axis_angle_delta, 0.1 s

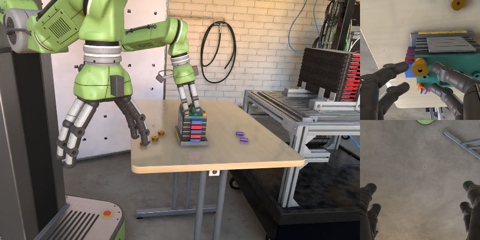R 410 -423 885, 0 0 -100, 61 79 0, 126, tips 18 -74 147, 18 74 147, -18 74 147, -18 -74 147. L 510 33 836, 27 7 -96, -24 97 0, 33, tips 19 24 147, 18 -25 146, -18 -24 147, -18 24 147. Base. Camera 606 -847 1099, -14 93 -33, 98 17 5

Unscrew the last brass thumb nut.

right position: 0.1 0.0 0.0; rotation: -0.61 0.79 0.07 0.1
left position: 0.2 -0.8 0.0; rotation: -0.01 -0.01 -1.00 32.0; gripper: 3.3; thumb: 0.0 0.0 0.0; index: 0.0 0.0 0.0; middle: 0.0 0.0 0.0; ring: 0.0 0.0 0.0
base: 0.0 0.0 0.0
